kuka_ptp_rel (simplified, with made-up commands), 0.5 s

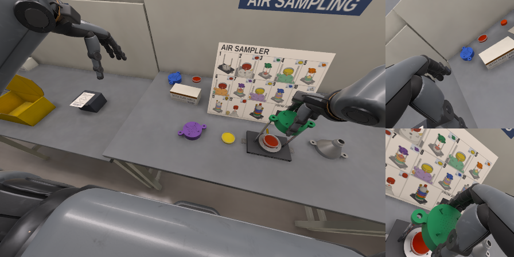R joints 78 110 -64 137 -104 69 -108, 443 -247 175, 6 2 -100, 95 -30 5, 80, tips 16 -3 124, 28 95 127, 6 92 125, -14 43 56. L joints 6 82 27 130 81 -91 37, 471 358 277, 0 0 -100, -100 1 0, 96, tips 17 13 122, 29 -106 123, 6 -107 125, -18 -107 121. Torso joints 632. Base. Camera 121 14 496, 57 12 -81, 20 -98 0

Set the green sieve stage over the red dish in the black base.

R: PTP_REL {A1 -1.22, A2 -0.44, A3 -0.60, A4 0.63, A5 -2.14, A6 -0.99, A7 1.55}
R: GRIP(65.4)
L: PTP_REL {A1 -0.23, A2 -0.24, A3 0.33, A4 0.08, A5 -0.07, A6 -0.17, A7 -0.15}
